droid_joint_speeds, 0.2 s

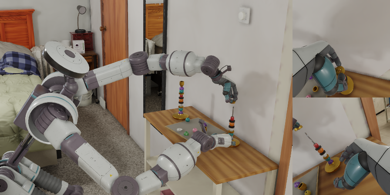R joints 87 38 -42 89 68 -43 61, 941 -106 900, 14 85 -50, 99 -16 -1, 59, tips 22 19 153, 30 98 155, 6 98 154. L joints 143 13 -99 56 76 -77 103, 1036 8 1069, 21 -35 -91, -65 -75 14, 14, tips 24 -34 134, 26 -81 135, 9 -55 84. Torso joints 288. Base. Camera 370 -1829 1787, 10 93 -34, 99 -10 0

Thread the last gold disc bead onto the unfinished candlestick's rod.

[0.00, 0.01, 0.00, 0.02, -0.01, 0.00, 0.01, 0.51, 0.000, 0.000, 0.000, 0.000, 0.000, 0.000, 0.000, 0.000, 0.000, -0.06, -0.05, 0.00, -0.06, -0.04, 0.04, 0.01, 0.91, 0.000, 0.000, 0.000, 0.000, 0.000, 0.000, 0.000, 0.000, 0.000, 0.000, 0.000, 0.000, 0.00]
